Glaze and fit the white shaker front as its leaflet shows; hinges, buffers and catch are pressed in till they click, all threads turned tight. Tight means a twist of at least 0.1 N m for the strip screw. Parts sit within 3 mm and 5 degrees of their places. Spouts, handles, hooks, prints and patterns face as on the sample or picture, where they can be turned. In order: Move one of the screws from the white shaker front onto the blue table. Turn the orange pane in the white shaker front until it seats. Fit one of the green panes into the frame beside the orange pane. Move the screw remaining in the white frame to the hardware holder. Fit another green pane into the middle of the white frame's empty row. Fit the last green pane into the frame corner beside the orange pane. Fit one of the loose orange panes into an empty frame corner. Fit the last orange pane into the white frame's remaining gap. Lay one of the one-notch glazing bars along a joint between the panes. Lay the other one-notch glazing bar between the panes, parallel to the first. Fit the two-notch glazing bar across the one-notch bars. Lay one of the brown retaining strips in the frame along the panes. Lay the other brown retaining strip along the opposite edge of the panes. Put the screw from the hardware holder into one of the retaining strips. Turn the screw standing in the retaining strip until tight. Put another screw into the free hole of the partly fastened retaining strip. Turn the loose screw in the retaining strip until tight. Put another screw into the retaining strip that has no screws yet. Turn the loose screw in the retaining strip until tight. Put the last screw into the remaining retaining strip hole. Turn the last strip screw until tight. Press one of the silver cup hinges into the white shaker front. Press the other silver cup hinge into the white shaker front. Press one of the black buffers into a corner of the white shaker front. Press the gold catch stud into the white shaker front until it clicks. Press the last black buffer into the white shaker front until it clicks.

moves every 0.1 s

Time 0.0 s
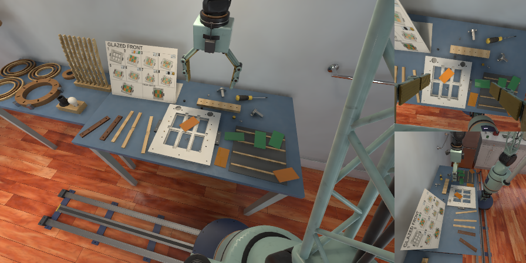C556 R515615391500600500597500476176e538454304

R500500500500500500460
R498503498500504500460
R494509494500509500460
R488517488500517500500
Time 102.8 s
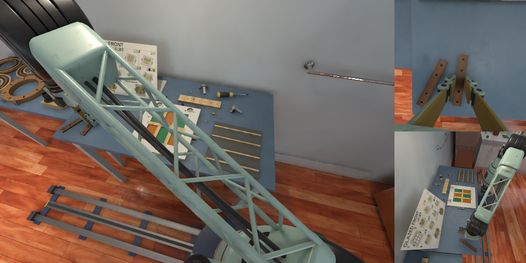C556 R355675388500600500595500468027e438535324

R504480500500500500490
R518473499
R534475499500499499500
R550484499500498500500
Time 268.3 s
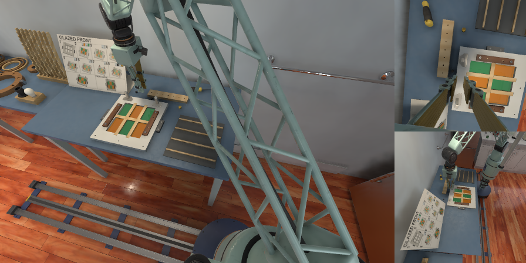C556 R426648425500600500476500403023e483503341

R494503506500502500504
R487506514500504500500
R479511523500507500500
R473513530500509500500
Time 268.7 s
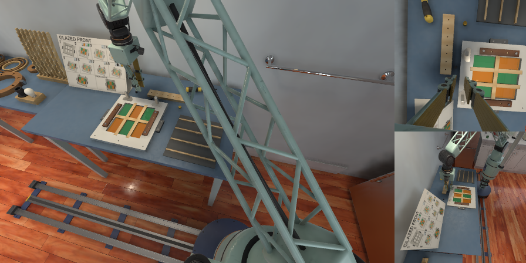C556 R419650433500600500468500405027e479510345

R468515535501511500500
R466518536501512501500
R470521532501510501500
R477525525502507501500
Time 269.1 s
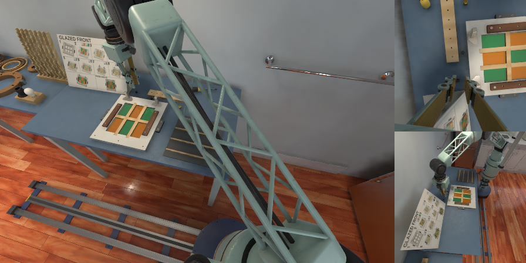C556 R407658446502600498454499411027e471535355

R487524514502504502500
R495519505
R499511501
hold
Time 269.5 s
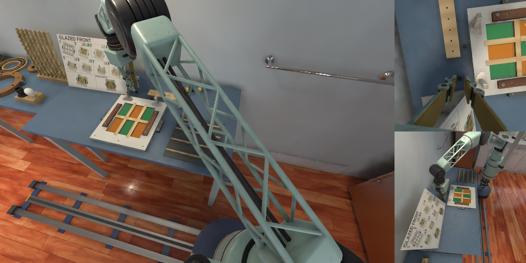C556 R404665449500600499452499412027e468544358

hold
R500500501501500500500
hold
R500500500
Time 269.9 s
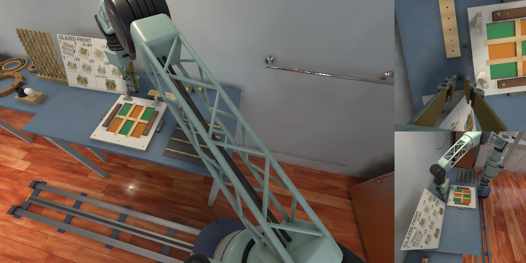C556 R404665449500600500452500412027e468543357

R500501500
R500507500
R500515500
R500517500
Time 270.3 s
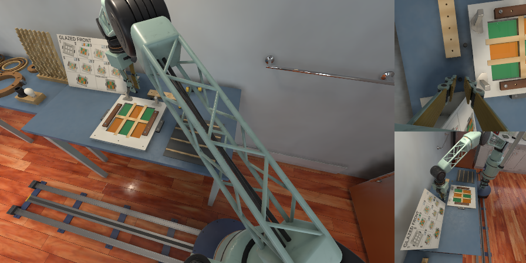C556 R404668449500600500452500412027e468544358

R499514500
R500511500
R500509500
hold
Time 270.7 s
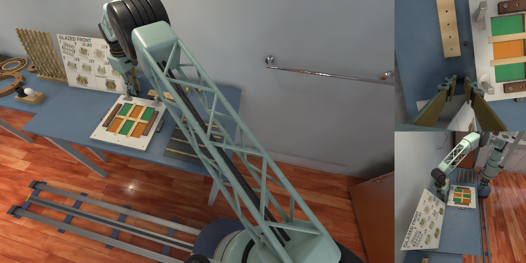C556 R404673449500600500452500412027e467547358

R500501500
hold
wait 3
R499500500
hold
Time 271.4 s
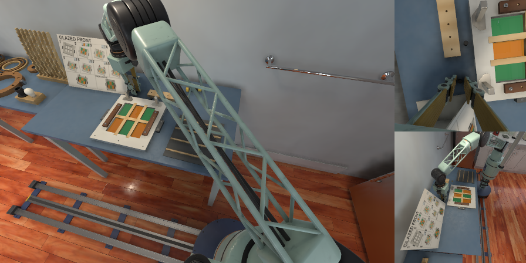C556 R404674449500600500452500412027e467547358

hold
hold
R500499500500500500474
hold
hold
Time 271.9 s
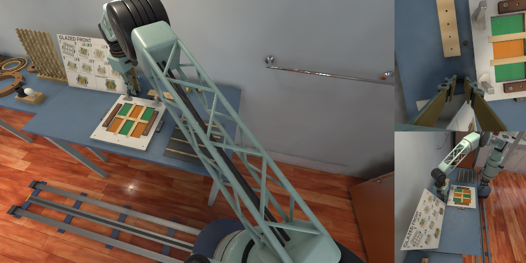C556 R404673449500600500452500412026e467547358

hold
hold
hold
R500495500
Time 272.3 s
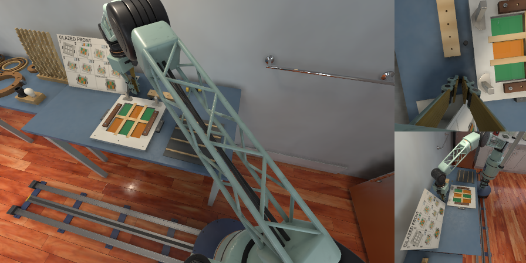C556 R404673449500600500452500412012e467547358

R500486500
R499471499
R498458496
R495453486499499500500
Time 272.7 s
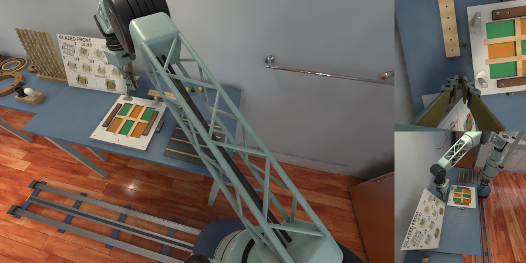C556 R403662448500600501452500412012e469540356

R489457473499497499500
R483470460499496499500
R479486449499495499500
R477498444499495499500
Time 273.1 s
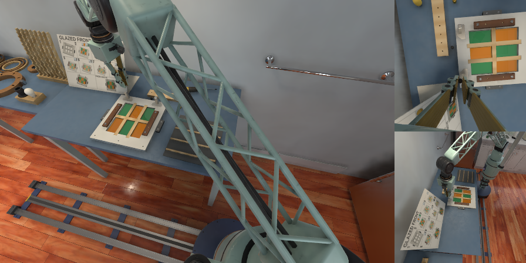C556 R397649432499600501457500410012e466523345

R476500443499495499500
R477499443499495499500
R477500443499495500500
R477500444498495500500
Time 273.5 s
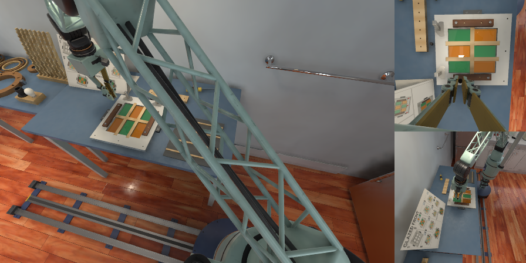C556 R388649410500600502463502407012e460511330

R477499444498495500500
R477500444498495500500
R477500444498495500500
R478501446498495500500
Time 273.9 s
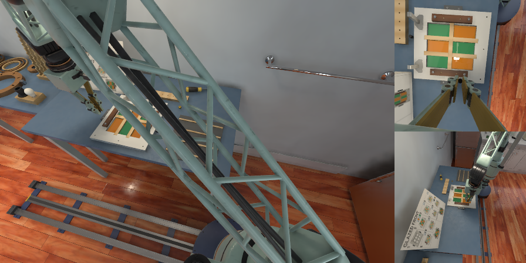C556 R377649383500600501471501404012e454504317

R480503452498496500500
R484506462499497500500
R490513475499498500500
R494518487498499500500
